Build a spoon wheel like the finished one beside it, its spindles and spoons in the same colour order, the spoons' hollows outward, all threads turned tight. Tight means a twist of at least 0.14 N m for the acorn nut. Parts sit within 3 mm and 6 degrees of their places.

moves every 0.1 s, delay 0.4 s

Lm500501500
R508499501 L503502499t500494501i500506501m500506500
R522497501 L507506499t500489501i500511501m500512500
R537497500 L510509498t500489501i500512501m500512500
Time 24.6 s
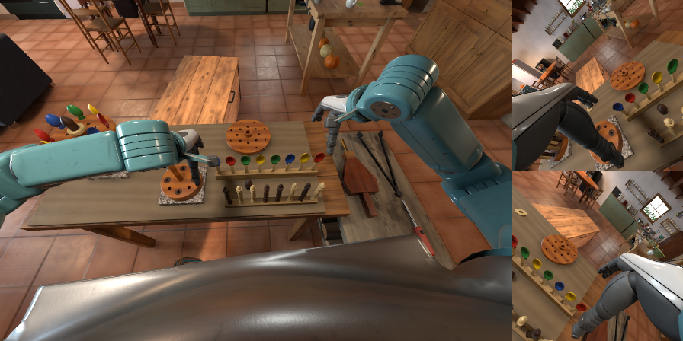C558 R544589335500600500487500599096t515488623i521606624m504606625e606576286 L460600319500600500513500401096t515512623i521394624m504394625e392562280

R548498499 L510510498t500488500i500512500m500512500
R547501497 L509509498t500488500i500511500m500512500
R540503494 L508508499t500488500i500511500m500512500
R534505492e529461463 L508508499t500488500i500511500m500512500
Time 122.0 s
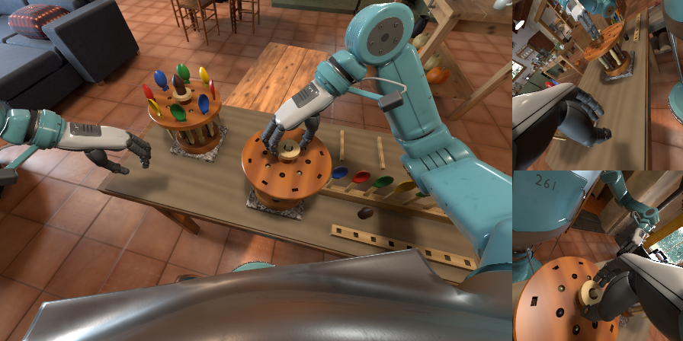C558 R518576314500600498404500474050t515513625i521579626m504578626e588574299 L427589308500600500414500450028t515475625i522432626m504432625e367551239

R549498490502510500500
R550509491502511500500
R547518492502510500500e545499447
R544523492502509500500e539497443
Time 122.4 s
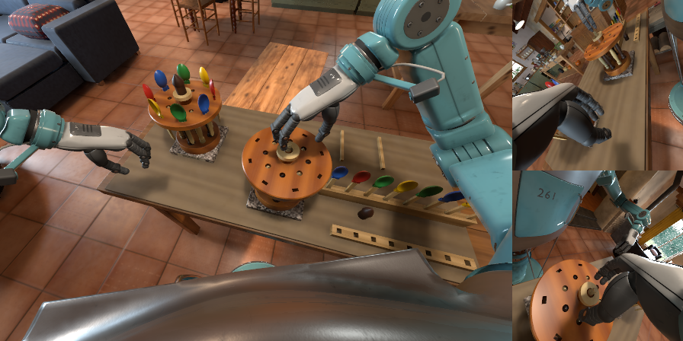C558 R525570313500600500402500481064t515507625i521586626m504586626e597566299 L427589308500600500414500450028t515475625i522432626m504432625e368551239

R539525491501508499500e532493445
R534525490501506499500e520501451
R531526490501506499500e506520456
R532531488501507500500e495533453
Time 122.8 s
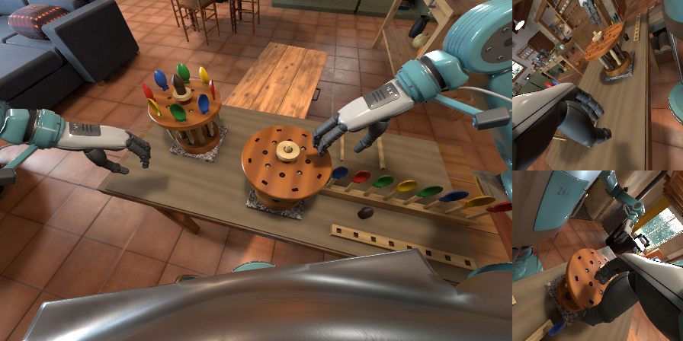C558 R546575309499600504400499496064t515507625i521586626m504586626e617564280 L427588308500600500414500450028t515475625i522432626m504432625e367551239

R534536486501508500500e489536447
R534540483501509499500
R532543481501509498500
R528544481501509498500
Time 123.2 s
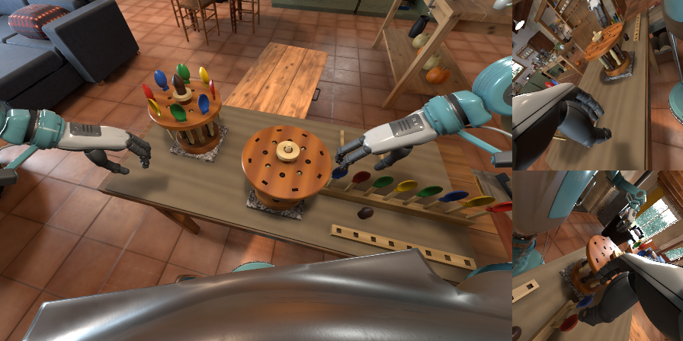C558 R560585305500600506400499505064t515507625i521586626m504586626e626567259 L427589308500600500414500450028t515475625i522432626m504432625e368551239

R524543482501509499500
R517535486501507499500
R510525490501504499500
R504513496
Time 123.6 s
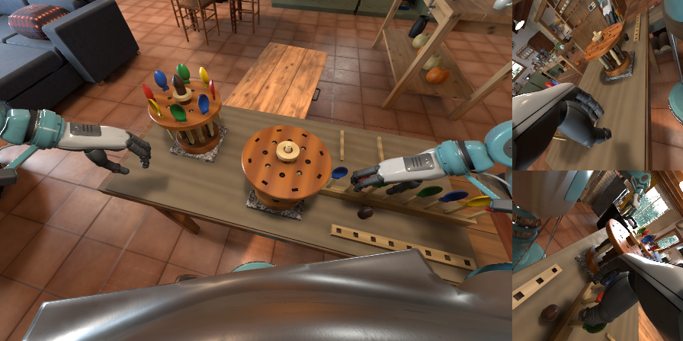C558 R574602298501600508402499518064t515507625i521586626m504586626e620581235 L427589308500600500414500450028t515475625i522432626m504432625e367551239

R501505499
R500501500
hold
Rt500502500m500498500
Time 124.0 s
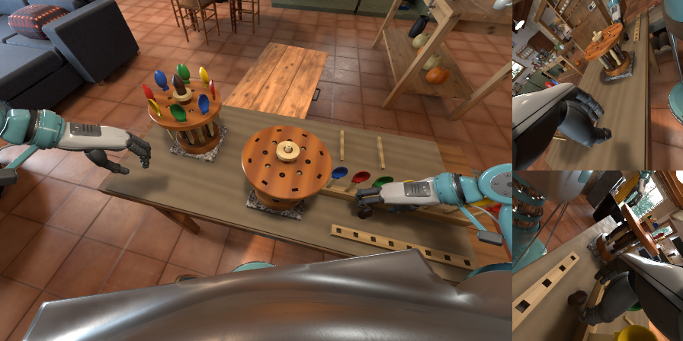C558 R581615293502599510403500526064t515507625i521586626m504586626e612586219 L427589308500600500414500450028t515475625i522432626m504432625e367551239

R500505500t500505500i500496500m500495500
R500512500500501500500m500495500
R500519500t500504500i500496500m500495500
R499522500t500504500i500496500m500494500
R500521500t500504500i500496500m500494500
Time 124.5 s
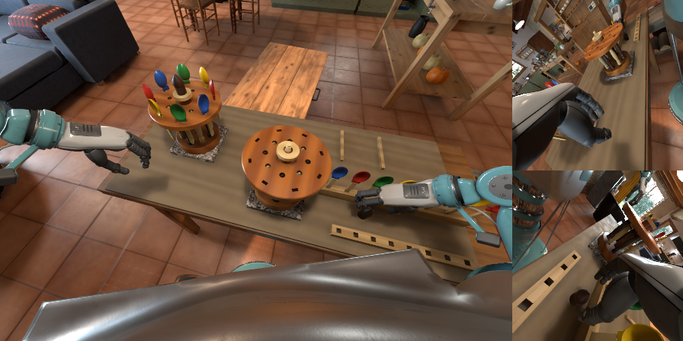C558 R581616293503599510403500526062t515508625i521586626m504585626e611586218 L427589308500600500414500450028t515475625i522432626m504432625e368551239

R500518500t500504500i500495500m500494500
R500514500t500504500i500495500m500494500
R500509500t500504500i500494500m500494500
R500504500t500504500i500494500m500494500
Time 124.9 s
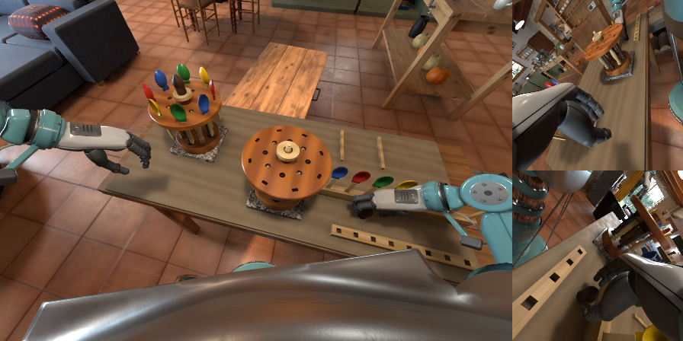C558 R581624293503600510404500527051t515514625i521580626m504578626e609587216 L427589308500600500414500450028t515475625i522432626m504432625e368551239

R500501500t500504500i500494500m500494500
Rt500505500i500494500m500494500
R500500500t500505500i500494500m500494500
Rt500505500i500493500m500494500
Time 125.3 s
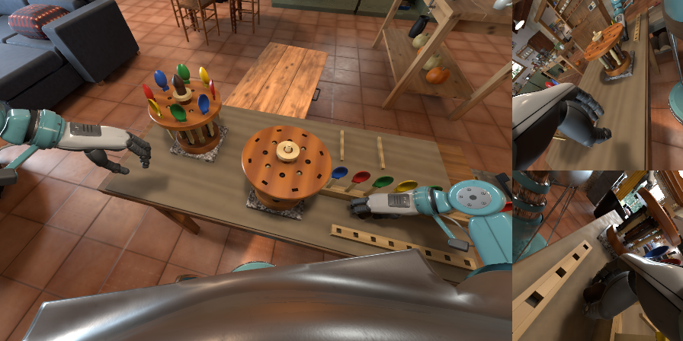C558 R581629293503600510404500527039t515518625i521574626m504570626e608588216 L427589308500600500414500450028t515475625i522432626m504432625e368551239

Rt500506500i500493500m500494500
Rt500506500i500493500m500494500
Rt500504499i500497499m500498499
Rt501510497i499494497m501498498
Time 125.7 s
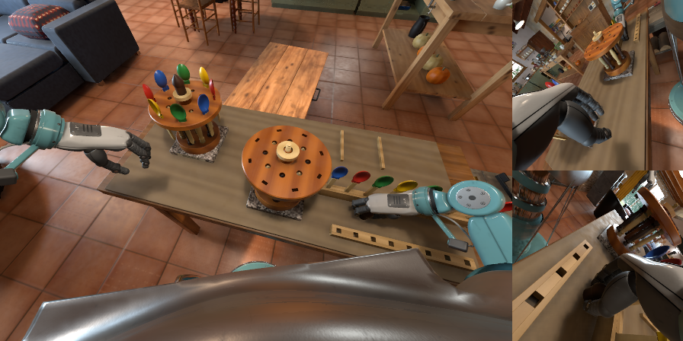C558 R581630293503599510404500527026t515524625i521566626m504563626e608588215 L427589308500600500414500450028t515475625i522432626m504432625e368551239

Rt501517495i499491496m501496497
Rt501517495i499489496
R500499500m500495498
R500489500
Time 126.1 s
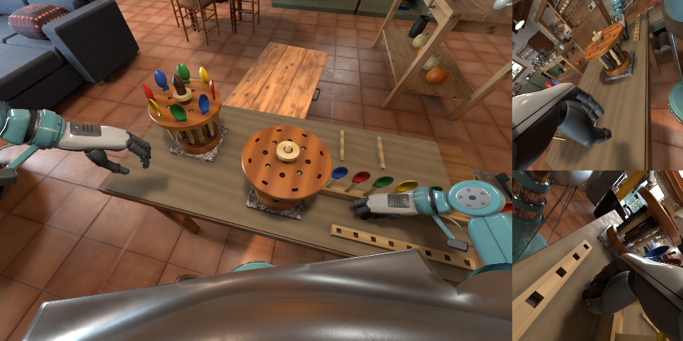C558 R581630293503599510404500527021t515525625i521562626m504559626e608588216 L427589308500600500414500450028t515475625i522432626m504432625e368551239

R500475500e505497505
R500461501499500500500e510495509
R501452502
R502448503
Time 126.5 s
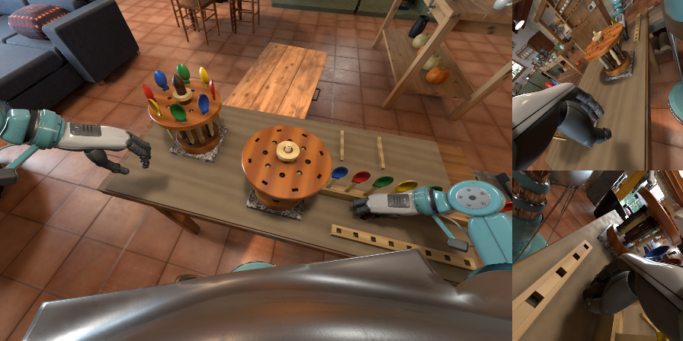C558 R581629293503599510404500527019t515527624i521562625m504560625e608588215 L427589308500600500414500450028t515475625i522432626m504432625e368551239

R503448505499500500500
R506450509498500501500
R508454513498500501500
R510464519498500501500
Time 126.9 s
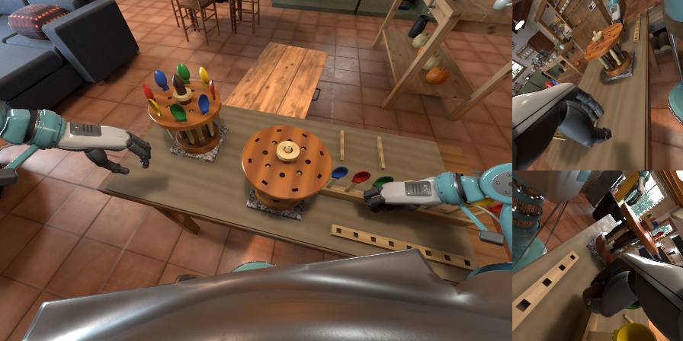C558 R581612294503600509404500527019t515527624i521562625m504560625e612586219 L427589308500600500414500450028t515475625i522432626m504432625e368551239

R511476525497500501500
R509491530497500501500
R507504533497500501500
R504517531
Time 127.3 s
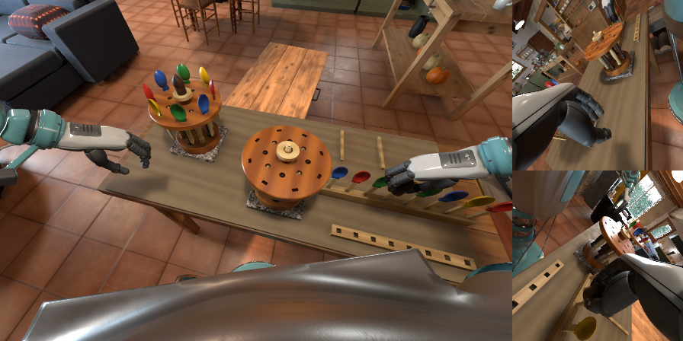C558 R584591298502600507404500527019t515527624i521562625m504560625e621579230 L427589308500600500414500450028t515475625i522432626m504432625e367551239

R501529528499500500500
R499539525
R497543522
R496538517500500500500
